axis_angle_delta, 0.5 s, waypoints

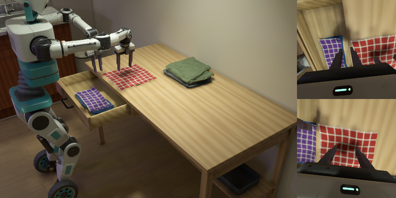R 591 -52 860, 0 16 -99, 100 1 0, 78. L 422 11 859, 4 -1 -100, 100 1 4, 31. Base. Camera -255 -1770 1771, 44 73 -53, 85 -53 -2

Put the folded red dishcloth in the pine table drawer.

right position: 0.2 -8.9 0.0; rotation: -1.00 0.04 0.00 5.5; gripper: 6.2
left position: 6.0 0.9 0.9; rotation: 0.53 0.85 0.02 1.4; gripper: 3.9
base: 0.0 0.0 0.0
